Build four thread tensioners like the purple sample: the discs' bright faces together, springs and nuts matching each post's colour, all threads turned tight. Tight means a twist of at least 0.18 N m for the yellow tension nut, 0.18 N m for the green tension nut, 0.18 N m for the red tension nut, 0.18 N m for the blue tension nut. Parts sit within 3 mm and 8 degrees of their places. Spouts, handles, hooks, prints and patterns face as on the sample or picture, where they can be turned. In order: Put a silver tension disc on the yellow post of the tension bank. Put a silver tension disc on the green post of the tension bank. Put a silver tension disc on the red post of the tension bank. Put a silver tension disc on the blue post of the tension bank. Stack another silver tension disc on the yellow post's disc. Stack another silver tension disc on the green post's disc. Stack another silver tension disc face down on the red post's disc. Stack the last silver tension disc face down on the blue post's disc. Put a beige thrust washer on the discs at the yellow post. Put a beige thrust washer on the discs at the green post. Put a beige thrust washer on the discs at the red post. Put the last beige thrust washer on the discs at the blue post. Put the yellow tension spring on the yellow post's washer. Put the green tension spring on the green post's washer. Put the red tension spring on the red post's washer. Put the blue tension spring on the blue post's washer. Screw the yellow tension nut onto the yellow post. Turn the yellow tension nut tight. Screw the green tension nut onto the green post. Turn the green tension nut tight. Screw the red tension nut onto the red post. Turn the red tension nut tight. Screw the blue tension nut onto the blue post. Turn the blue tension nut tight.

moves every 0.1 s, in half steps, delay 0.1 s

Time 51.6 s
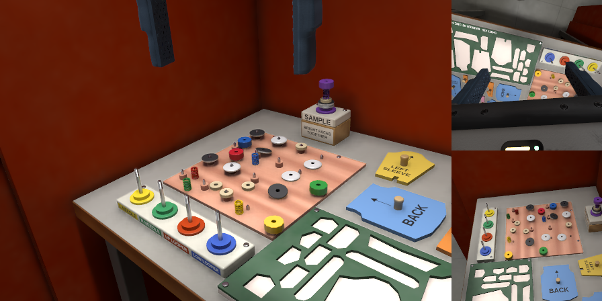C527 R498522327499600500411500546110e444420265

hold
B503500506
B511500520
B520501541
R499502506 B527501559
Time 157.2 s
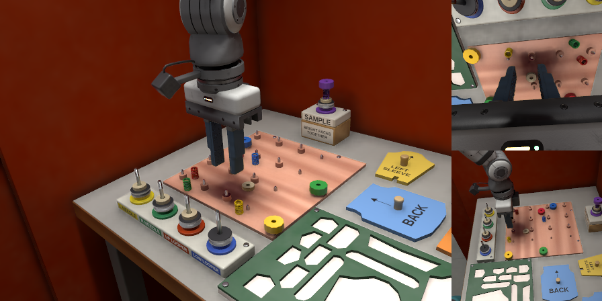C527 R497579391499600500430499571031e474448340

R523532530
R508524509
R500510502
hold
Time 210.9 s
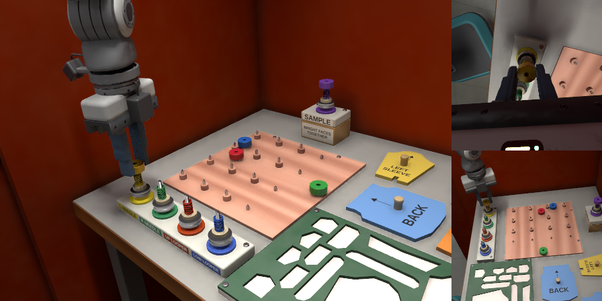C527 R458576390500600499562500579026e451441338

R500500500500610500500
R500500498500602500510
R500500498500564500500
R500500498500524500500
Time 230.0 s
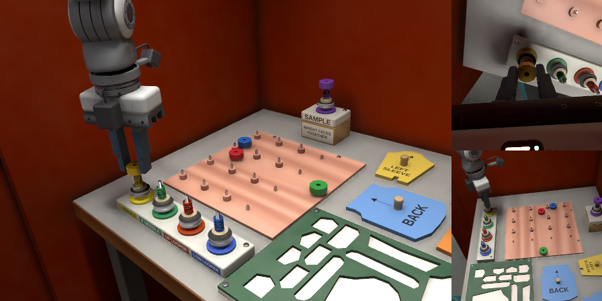C527 R458577390500600499593500463026e451441338

R500500500500586500500
R500500500500604500500
R500500500500608500500
R500500500500610500500
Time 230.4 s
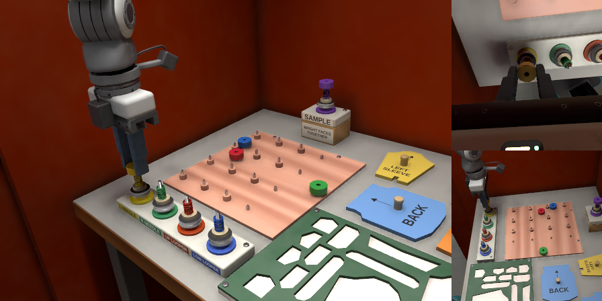C527 R458577390500600499553499415026e451441339

R500500500500608502500
R500500500500608502500
R500500500500610500500
R500500500500610500500
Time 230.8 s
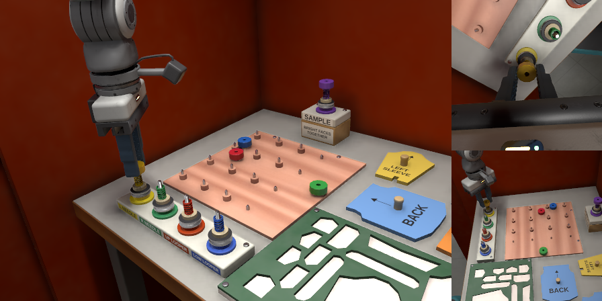C527 R458577390499600499474499404026e451441339

R500500500500608500500
R500500500500608500500
R500500500500608500500
R500500500500608500500
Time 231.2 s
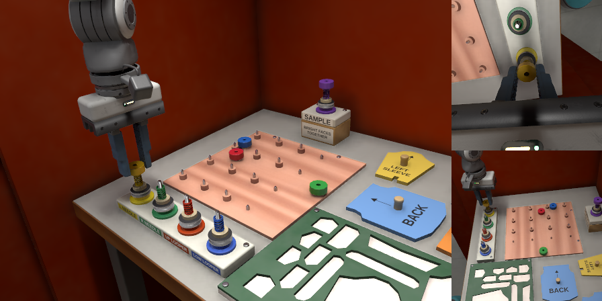C527 R458577390500600500411499454026e451441338

R500500500500608502500
R500500500500608502500
R500500500500610502500
R500500500500610500500
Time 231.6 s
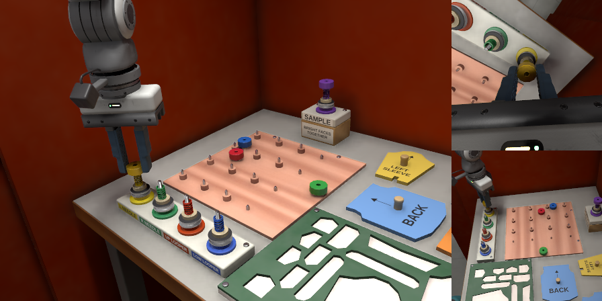C527 R458577390500600500406500533026e451441338

R500500500500608500500
R500500500500608502500
R500500500500604502500
R500500500500586500500
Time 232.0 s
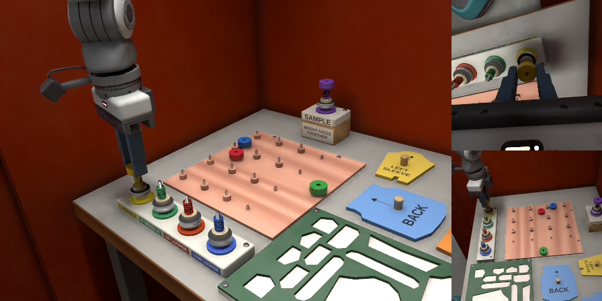C527 R458577390500600500460500591026e451441339

R500500500500566500500
R500500500500546500500
R500500500500532500500
R500500500502518500500
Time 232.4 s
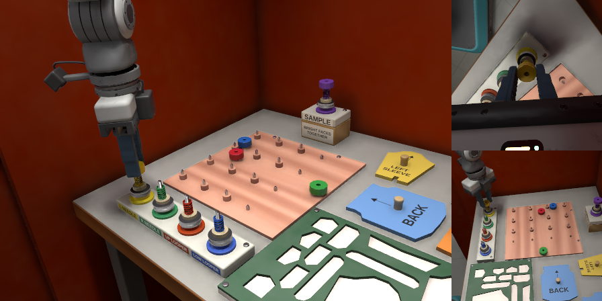C527 R458577390500600499503501600026e451441339

hold
hold
R500500500500502500511
hold
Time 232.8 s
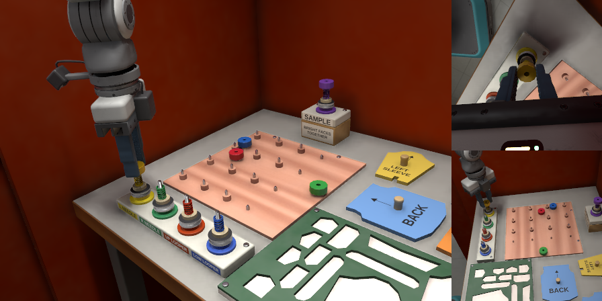C527 R458577390500600500507500600026e451441339

hold
hold
hold
R502490500
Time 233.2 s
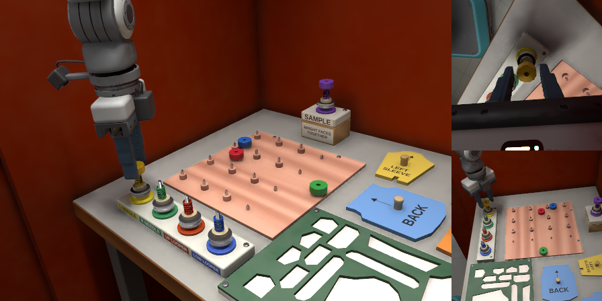C527 R458577390500600500508500600037e451441339

R510480498500496500500
R532474497500488500500
R559478497500480500500
R584490498500474500500
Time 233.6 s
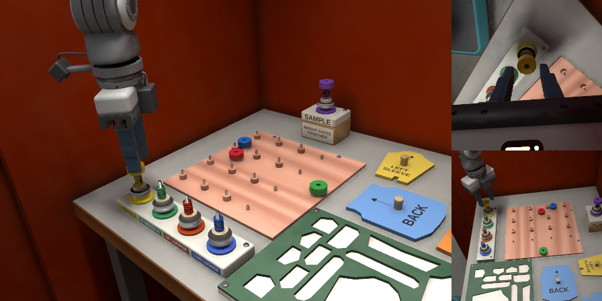C527 R462573390500600500502500600037e454439335

R596504498500470500500
R600512499500470500500
R602514498500470500500
R602514498500468498500
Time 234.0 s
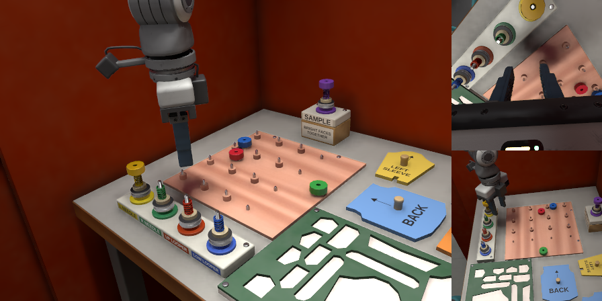C527 R483574389499600500480500598037e466442336

R602512496500468498500
R600512497500470498500
R600514497500470500500
R600514497500468500500
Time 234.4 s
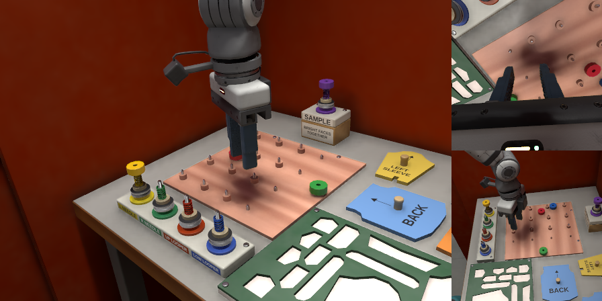C527 R505577389499600500457500591037e478447337

R598516497500470498500
R585522498500472498500
R569528499500476500500
R541530499500484500500
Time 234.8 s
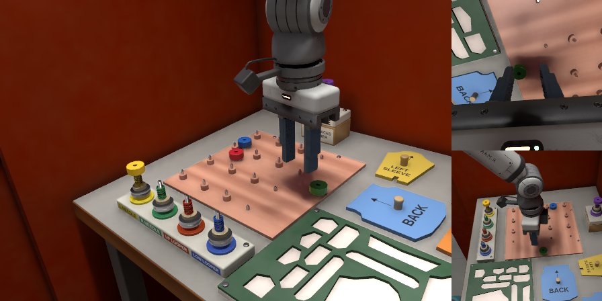C527 R525581388499600500438500579037e489455338

R514524499500492498500
R502512500
hold
hold
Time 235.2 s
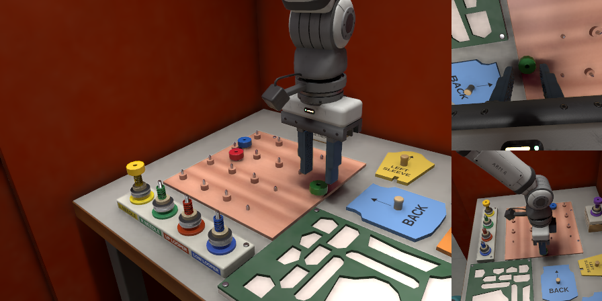C527 R529585388499600499434500575037e491457339

hold
R498504500
R498512500
R500520502
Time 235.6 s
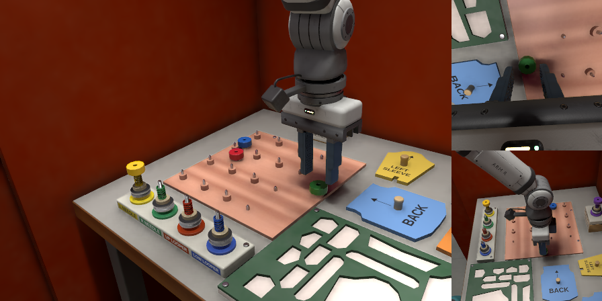C527 R529586388500600500434500575037e491458340

R500524502502498500500
R500522500
R500514498
R500506500
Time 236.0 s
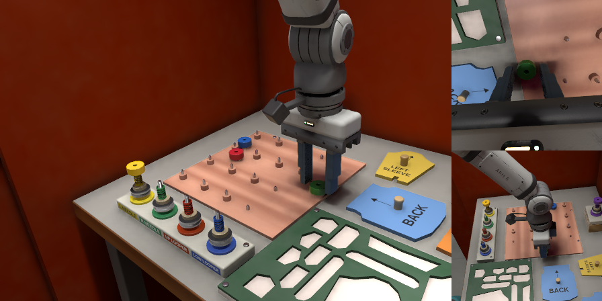C527 R529591388500600500434500575037e493460341

R500502500
hold
R500500500500500500482
hold
hold
